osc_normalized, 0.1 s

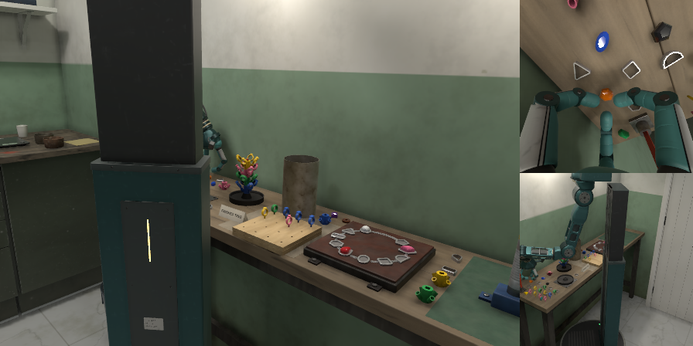R 424 -16 876, 0 0 -100, 19 98 0, 24, tips 0 -20 136, 18 10 137, -17 10 136. Base. Camera -918 -278 1254, 96 5 -27, 6 -100 3

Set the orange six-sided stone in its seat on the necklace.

[0.007, 0.003, -0.039, 0.000, 0.001, 0.040, 0.65, 0.000, -0.009, 0.000, 0.010, 0.010, 0.000, -0.012, 0.009, 0.000, 0.000, 0.000, 0.000]
